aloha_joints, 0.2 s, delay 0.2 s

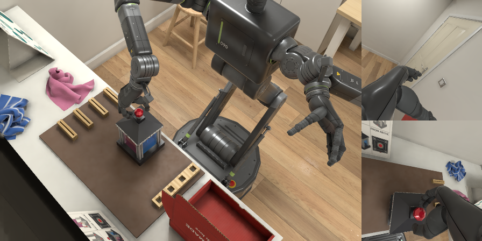R joints 120 22 -119 97 98 -74 101, 471 -80 1047, -29 18 -94, 79 -50 -34, 47, tips 15 16 125, 23 78 126, 6 77 126, -9 40 66, -21 39 60. L joints 22 99 23 136 46 -101 155, 366 461 1373, 98 11 -19, 12 -99 4, 96, tips 15 12 123, 21 -106 124, 4 -106 125, -13 -107 122, -28 -104 102. Torso joints 332. Base. Camera 969 537 2205, -42 -35 -84, -70 71 5
[0.382, 1.731, 0.395, 2.368, 0.805, -1.765, 2.701, 1.00, 0.015, 0.012, 0.123, 0.021, -0.106, 0.124, 0.004, -0.106, 0.125, -0.013, -0.107, 0.122, -0.028, -0.104, 0.102, 2.090, 0.381, -2.078, 1.688, 1.715, -1.290, 1.765, 0.49, 0.015, 0.016, 0.125, 0.023, 0.078, 0.126, 0.006, 0.077, 0.126, -0.009, 0.040, 0.066, -0.021, 0.039, 0.060, 0.332, 0.000, 0.000, 0.000]

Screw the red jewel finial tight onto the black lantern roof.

[0.382, 1.732, 0.396, 2.366, 0.806, -1.765, 2.700, 1.00, 0.015, 0.012, 0.123, 0.021, -0.106, 0.124, 0.004, -0.106, 0.125, -0.013, -0.107, 0.122, -0.028, -0.104, 0.102, 2.005, 0.480, -1.973, 1.679, 1.715, -1.131, 0.800, 0.49, 0.015, 0.015, 0.125, 0.023, 0.077, 0.126, 0.005, 0.077, 0.126, -0.010, 0.040, 0.067, -0.021, 0.039, 0.060, 0.332, 0.000, 0.000, 0.000]
